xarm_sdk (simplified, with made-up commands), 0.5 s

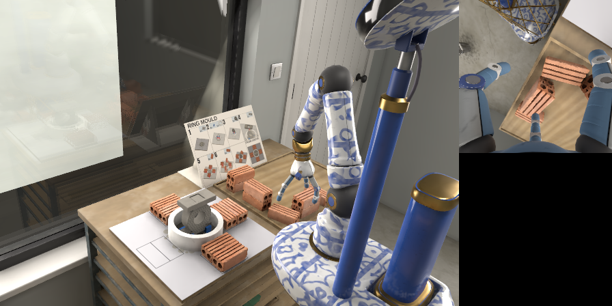R 318 -186 145, -21 2 -98, 98 -5 -21, 142, tips 0 -54 147, 81 46 141, -81 47 141. Base. Camera -384 961 984, 62 -64 -46, -69 -72 7
arm.set_servo_cartesian([318.4, -186.3, 145.0, -168.0, -0.2, 87.0])
arm.set_gripper_position(850)
arm.move_thumb(0.0, -53.9, 146.6)
arm.move_index(81.2, 46.3, 140.6)
arm.move_middle(-80.9, 46.6, 141.0)
base.move(0.0, 0.0, 0.0)

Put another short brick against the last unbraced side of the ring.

arm.set_servo_cartesian([321.1, -278.2, 136.7, -169.6, 0.1, 86.3])
arm.move_thumb(0.0, -53.8, 146.7)
arm.move_index(81.2, 46.4, 140.6)
arm.move_middle(-81.5, 46.9, 141.1)
